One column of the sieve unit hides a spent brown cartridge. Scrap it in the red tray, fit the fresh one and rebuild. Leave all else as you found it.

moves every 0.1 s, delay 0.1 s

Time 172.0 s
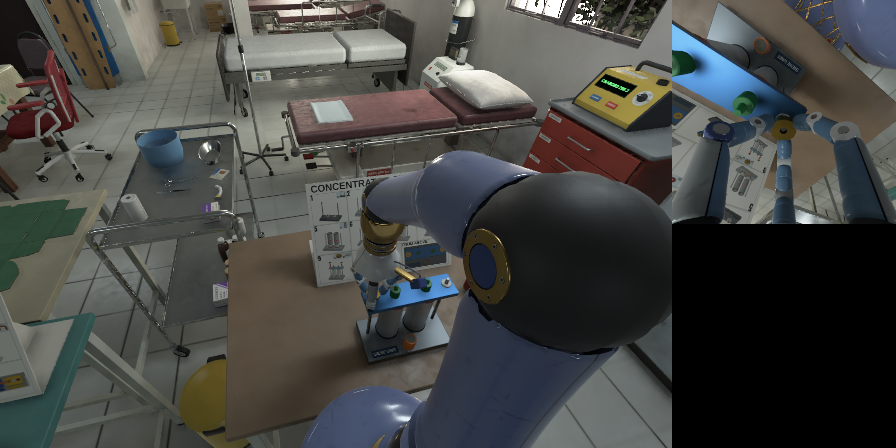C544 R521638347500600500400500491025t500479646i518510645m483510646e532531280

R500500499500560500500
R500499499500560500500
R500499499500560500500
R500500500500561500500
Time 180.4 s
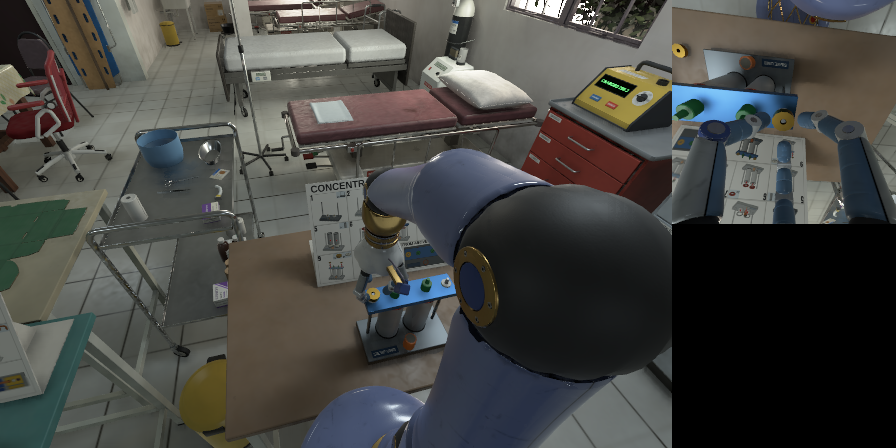C544 R521633347500600500400500496037t500474646i523513646m477513646e530531277

R500501500500440500500
R500506500500440500500
R500511500500440500500
R500511500500440500500
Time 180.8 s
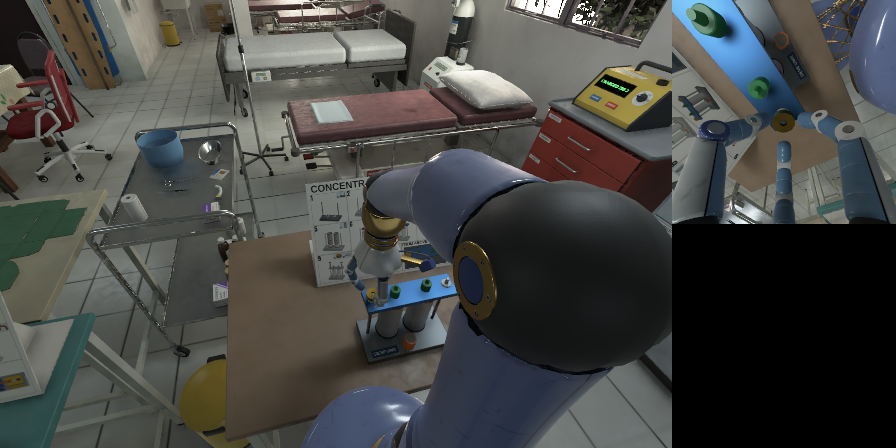C544 R521636347500600500440500420037t500474646i523513646m477513646e530531278

R500509500500444500500t500502500i498499500m502499500
R500505500500465500500t500504500i496498500m504498500
R500502500t500504500m504498500
R500500500500500500500t500504500i496497500m504497500
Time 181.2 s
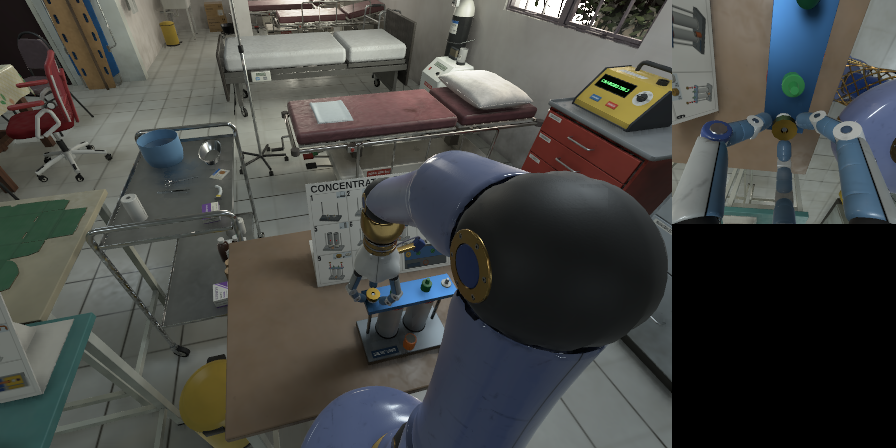C544 R521639347500600500489500401030t500477646i520512646m480512646e531531280

R500499500500503500500t500501500i499499500m501499500
Rt500504498i494496497m505497497
R500500500t500507497i491495495m508495496
Ri490494495m508495496
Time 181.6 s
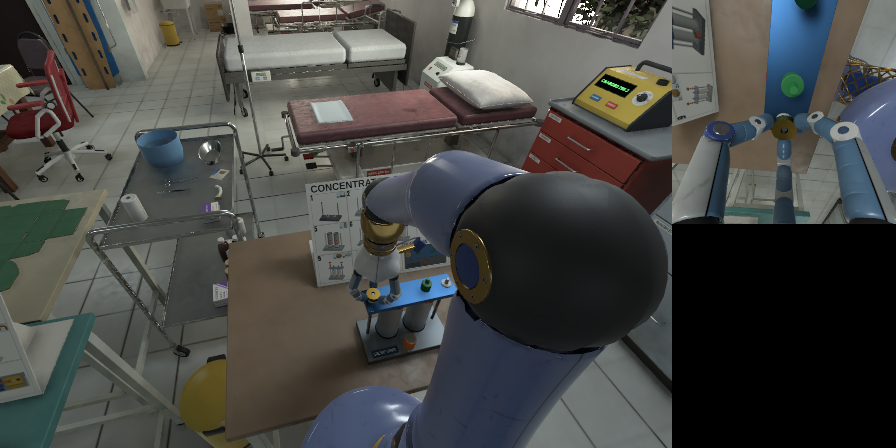C544 R521639347500600499486499401026t500479646i518511646m483510646e531531280

Rt500507497m508495496
R500499500500504500500
R500499500500524500500
R500499500500547500500
